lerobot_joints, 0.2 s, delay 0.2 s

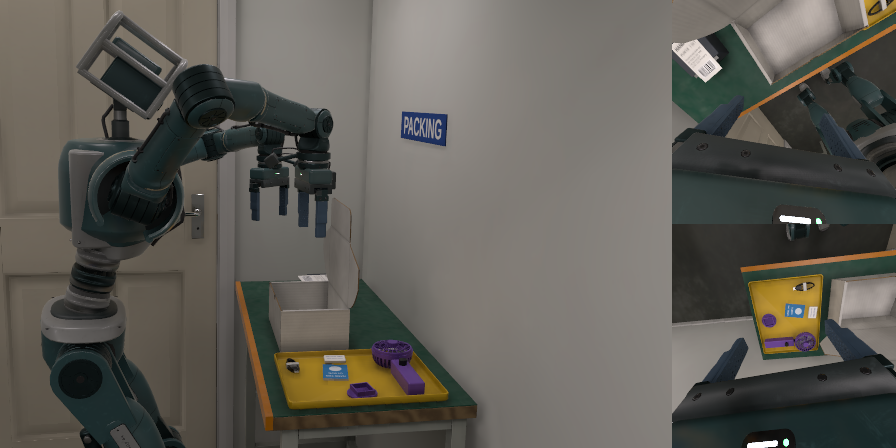R joints -22 133 31 112 -52 79 -142, 390 -281 343, 0 0 -100, 0 100 0, 108. L joints 104 40 -86 111 104 -97 21, 403 132 302, 1 -1 -100, -78 -63 0, 106. Torso joints 425. Base. Camera -26 -1606 594, 33 93 -17, 94 -33 3
{"right_j1.pos": -21.5, "right_j2.pos": 132.7, "right_j3.pos": 31.5, "right_j4.pos": 111.7, "right_j5.pos": -52.1, "right_j6.pos": 78.9, "right_j7.pos": -142.2, "right_grip.pos": 98, "left_j1.pos": 103.6, "left_j2.pos": 39.7, "left_j3.pos": -85.6, "left_j4.pos": 110.6, "left_j5.pos": 104.4, "left_j6.pos": -97.5, "left_j7.pos": 21.1, "left_grip.pos": 97, "t1.pos": 424.9, "forward.pos": 0.0, "left.pos": 0.0, "turn_left.pos": 0.0}

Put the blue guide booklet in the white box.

{"right_j1.pos": -21.5, "right_j2.pos": 132.7, "right_j3.pos": 31.5, "right_j4.pos": 111.7, "right_j5.pos": -52.1, "right_j6.pos": 78.9, "right_j7.pos": -142.2, "right_grip.pos": 80, "left_j1.pos": 97.4, "left_j2.pos": 46.2, "left_j3.pos": -82.3, "left_j4.pos": 102.1, "left_j5.pos": 102.1, "left_j6.pos": -92.0, "left_j7.pos": -6.0, "left_grip.pos": 44, "t1.pos": 424.9, "forward.pos": -0.1, "left.pos": 0.0, "turn_left.pos": 0.0}
